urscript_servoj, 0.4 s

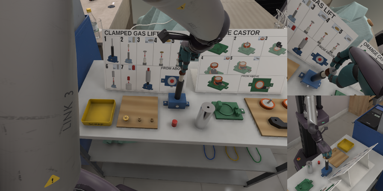R joints 20 28 -2 97 48 32 -74, 590 -118 231, 3 1 -100, 96 28 3, 19, tips 15 28 125, 24 62 125, 7 63 125, -10 41 63, -21 40 57. Torso joints 672. Camera 111 -148 594, 61 25 -75, 34 -94 -3
servoj([0.3525, 0.4860, -0.0297, 1.6967, 0.8390, 0.5545, -1.2955])
rq_move(205)
set_thumb([0.015, 0.028, 0.125])
set_index([0.024, 0.062, 0.125])
set_middle([0.007, 0.063, 0.125])
set_ring([-0.010, 0.041, 0.063])
set_little([-0.021, 0.040, 0.057])
set_torso([0.672])

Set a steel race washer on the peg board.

servoj([0.3413, 0.4697, -0.0437, 1.6870, 0.8164, 0.5766, -1.2638])
rq_move(244)
set_thumb([0.015, 0.032, 0.124])
set_index([0.024, 0.061, 0.125])
set_middle([0.006, 0.061, 0.125])
